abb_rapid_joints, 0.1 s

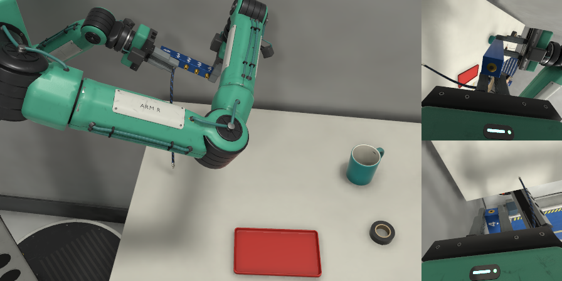R joints 59 35 -61 87 88 -102 93, 576 -178 269, -34 23 -91, -70 -71 8, 25. L joints 15 3 -48 122 7 -69 104, 481 -126 315, 59 -63 -50, 41 -31 86, 12. Torso joints 888. Camera -45 -996 1214, 38 52 -77, 79 -61 -1
T_ROB_R: MoveAbsJ [58.6,35.1,-60.6,86.9,88.0,-102.0,93.0], vmax, fine, tool0;
T_ROB_R: g_MoveTo 24.8;
T_ROB_L: MoveAbsJ [15.2,3.2,-48.3,121.9,6.9,-69.4,104.2], vmax, fine, tool0;
T_ROB_L: g_MoveTo 12.0;
Set_torso [887.9];

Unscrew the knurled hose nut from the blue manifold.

T_ROB_R: MoveAbsJ [58.6,34.9,-60.5,86.6,88.7,-102.3,92.7], vmax, fine, tool0;
T_ROB_R: g_MoveTo 0.0;
T_ROB_L: MoveAbsJ [6.3,6.8,-48.0,119.5,-1.4,-39.3,104.9], vmax, fine, tool0;
T_ROB_L: g_MoveTo 0.0;
